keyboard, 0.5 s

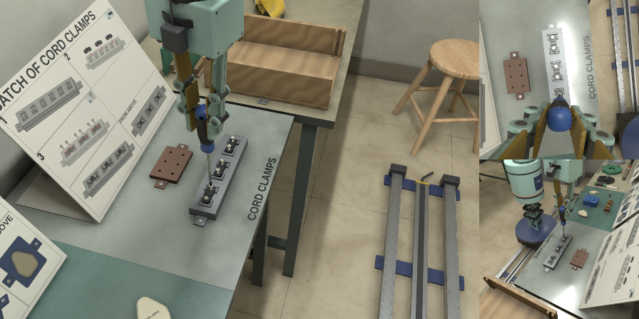R -61 510 596, 1 100 0, 85 0 -53, 32. Camera 726, 0 71 70, 100 0 0

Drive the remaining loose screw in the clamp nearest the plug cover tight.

> a1 w3 e44 x32
